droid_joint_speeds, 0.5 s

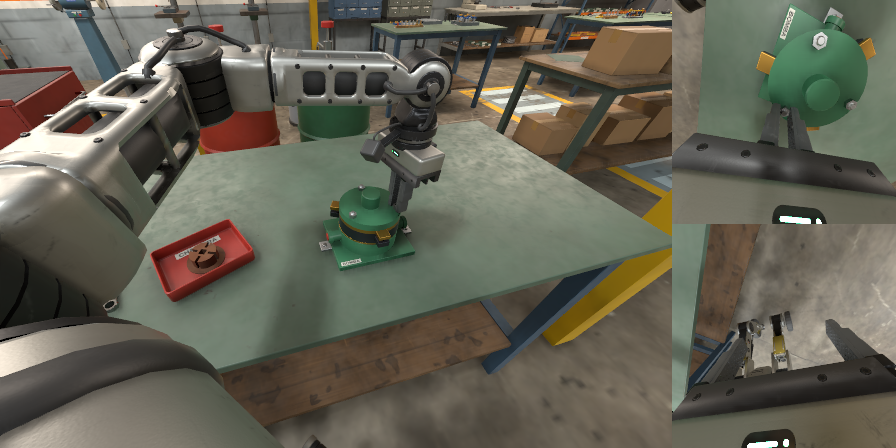R joints 118 58 -95 122 -67 98 -115, 342 -215 1067, 0 0 -100, 0 -100 0, 110. L joints 97 36 -97 87 -84 88 -159, 499 171 960, 0 0 -100, 50 87 0, 12. Torso joints 393. Base. Head 34 43. Camera 109 47 1271, 61 41 -68, 56 -83 0

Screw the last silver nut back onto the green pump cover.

[0.00, 0.00, 0.00, 0.00, 0.00, 0.00, 0.00, 0.00, 0.00, 0.01, 0.00, 0.01, -0.01, 0.00, -0.08, 0.80, 0.000, 0.000, 0.000, 0.000, 0.00, 0.00]
